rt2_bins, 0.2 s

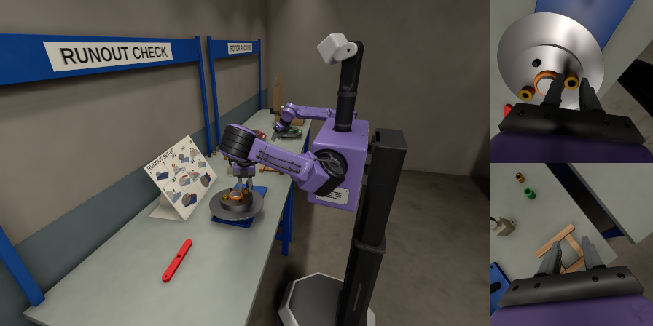R 453 -420 1035, 45 -19 -87, -37 -93 1, 40. L 420 98 972, 0 0 -100, -92 -38 0, 33. Base. Camera -5 928 1551, 41 -80 -43, -90 -43 -4

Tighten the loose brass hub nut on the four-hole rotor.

0 128 128 128 128 128 128 145 128 128 128 128 128 213 165 128 128 128
